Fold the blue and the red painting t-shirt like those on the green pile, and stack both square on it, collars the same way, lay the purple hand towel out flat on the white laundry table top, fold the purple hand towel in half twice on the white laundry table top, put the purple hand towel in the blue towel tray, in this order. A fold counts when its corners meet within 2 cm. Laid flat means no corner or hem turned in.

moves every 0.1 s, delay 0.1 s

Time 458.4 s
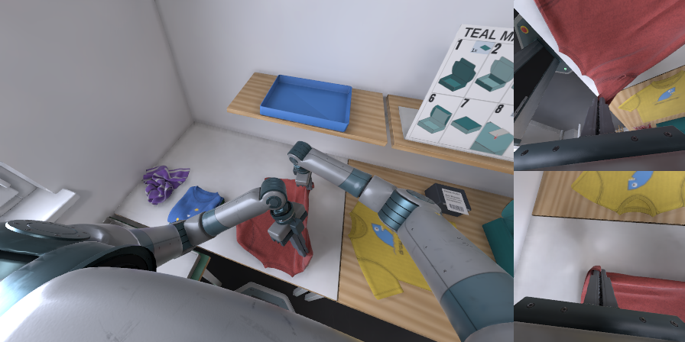C552 R562685368535593507469518407003e593608300 L541668291542583464565500576003e438649296 E518552

R513506495498500501500 L523516490500498500500
R511507496 L520520491
R509507497498500501500 L515522493
R507507497 L511523495500499499500
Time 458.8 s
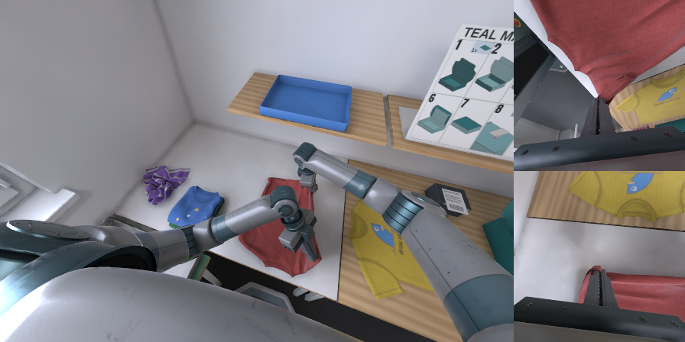C552 R566687366534594504469516406003e596609298 L549673288543583465563500577003e444650293 E518552

R504506498499500501500 L506521497
R502506499499500502500 L502519498500499500500
R501505499499500502500 L499517499
R501505499499500502500 L498515499501500501500
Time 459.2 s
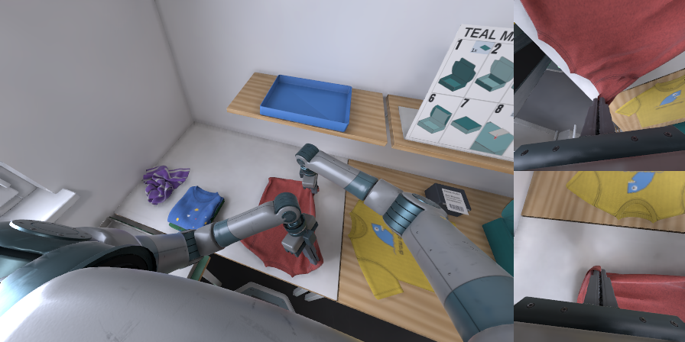C552 R568690366533594502469513406003e596609298 L551680288544583465563500578003e444652290 E518552

R500504499499500502500 L497514500501500501500
R500504499 L496513500501500501500
R500504499499500501500 L496512500501500501500
R500504499499500501500 L496511501
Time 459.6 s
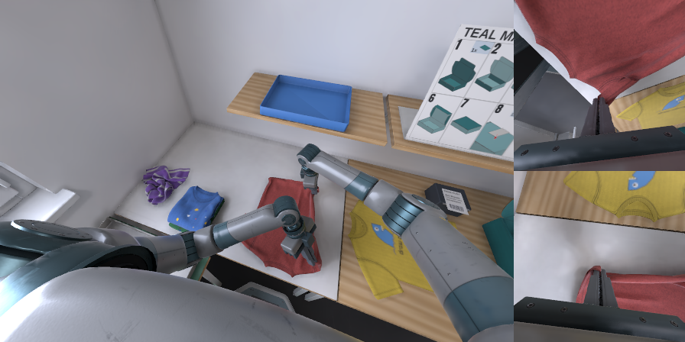C552 R568692366531595501469511406003e596610297 L550685288543584466562500578003e443652288 E518552

R500503500 L496510501501500501500
R500502500499500501500 L495509501
R500501500500500501500
L498503500
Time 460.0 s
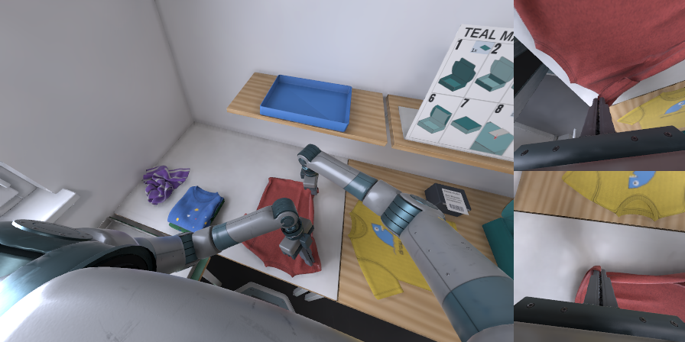C552 R568693366530596499469509405003e595610297 L549688288542585467562500578003e442652288 E518552

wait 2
L500499499
hold
L499500500
R500500500 L498501501e498498506
R500500501 L496503503500501500500
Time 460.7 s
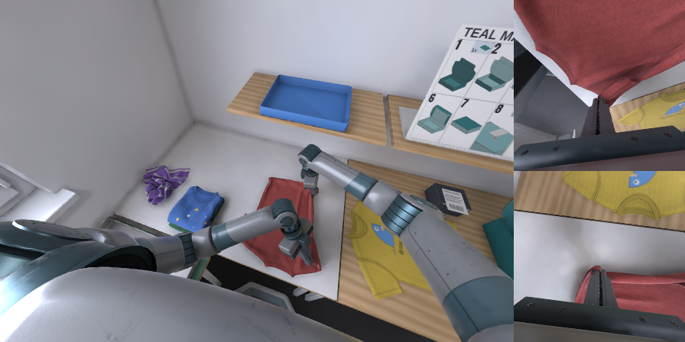C552 R568693366529596500469509405003e596610297 L549689289542585467562500578003e442652287 E518552

R500501501 L495504504
R499501502 L494505506500502500500
R499501502 L492506507
R499502502500500501500 L490506509500502501500
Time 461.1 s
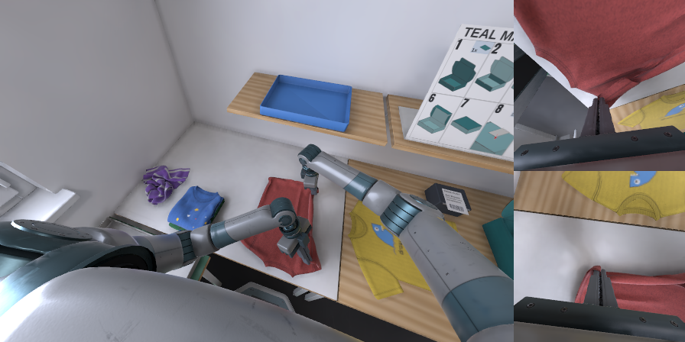C552 R568694366529596500469509405003e595610298 L547690290541585467563500578003e440652289 E518552

R499502503 L488505510500502501500
R497502504 L486504511500503501500
R496502505500500501500 L483504511501503501500
R495502505500500501500 L479504513501504501500
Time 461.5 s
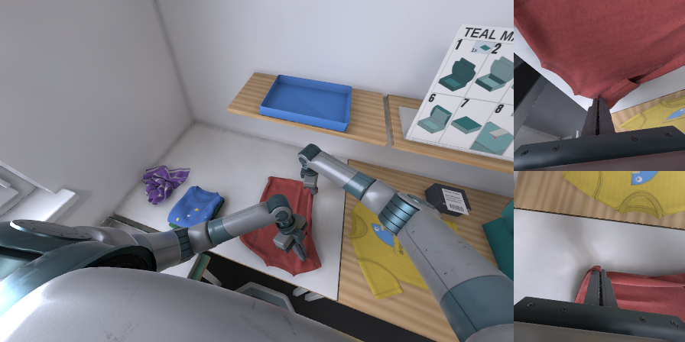C552 R568695368528596499469508405003e594610298 L544692294540585466565500576003e437651291 E518552

R495502505499500502500 L477503513501504501500
R494502505 L476502514501504501500
R494502505 L475503514502504502500
R493502504500500501500 L476503514502504502500
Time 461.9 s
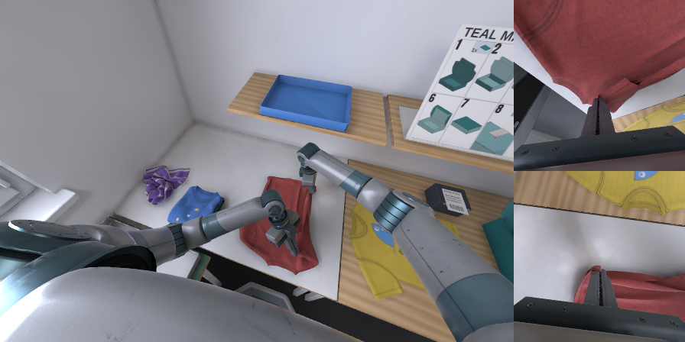C552 R567696370527596498469507405003e591610300 L537694298537586465568500573003e432649294 E518552

R494502504 L477503513
R495502503500500501500 L479503512501503501500
R495502503 L480503511501503501500
R495502503500500501500 L482503509501503501500
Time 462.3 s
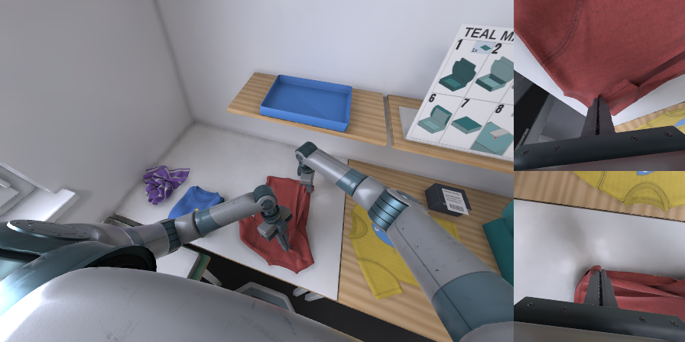C552 R565697371526597498469506405003e588610301 L529695303535587465571500571003e427647297 E518552

R496501502 L484502508501503501500
R497501501 L487502506
R497500501 L489501505501502501500
R497500501 L491502504
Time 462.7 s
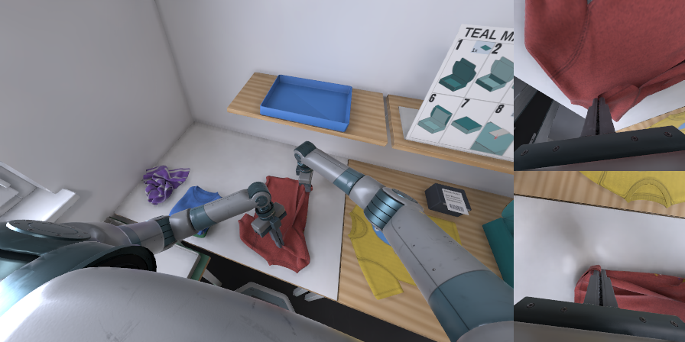C552 R563698372525597498469506405003e585610301 L523696306533588465573500568003e423645298 E518552

R497500500500500501500 L492501504501502501500
R498500500 L494501503
hold
hold
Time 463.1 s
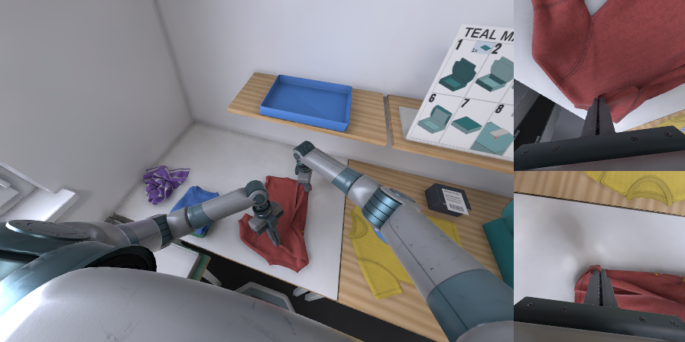C552 R562698373524597497469505405003e584610302 L520696308531588465574500567003e421645299 E518552

L500499499
hold
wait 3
R499499499500500500512 L500499499500500500512
R498499499500500500537 L500499499500500500532
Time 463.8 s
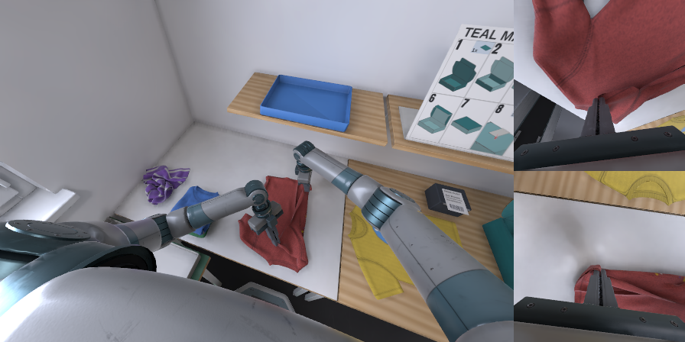C552 R562698373524597497469505405003e584610302 L520696308531588465575500567007e421644299 E518552

R497499500
R497498500
R496493502e494493507 L498496500
R495488504e495491508 L496493501
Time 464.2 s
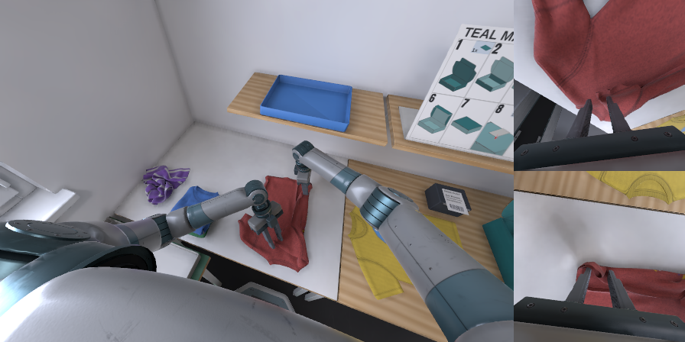C552 R561698373524597497469505405040e583610302 L520696308531588465575500567035e421644299 E518552

R495485504501497499500 L492488503
R497484503503493498500 L489485505501501500500
R499481502505488497500 L484480508502504501500
R501480500507484497500 L481477511503508502500
